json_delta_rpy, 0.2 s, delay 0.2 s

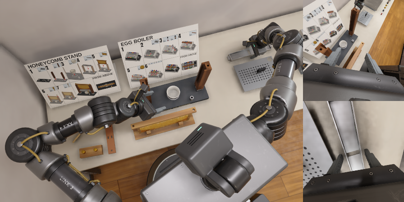R 399 -750 22, 16 -6 -99, 93 -33 17, 66. L 381 -52 377, 0 -69 -72, -100 0 0, 74. Base. Camera 117 112 1284, 29 -15 -95, -59 -81 -5

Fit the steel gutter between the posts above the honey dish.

{"right": {"position": {"x": -0.5, "y": -0.3, "z": 0.0}, "rotation": {"roll": -0.1, "pitch": 0.2, "yaw": 0.0}, "grip": 0.20}}
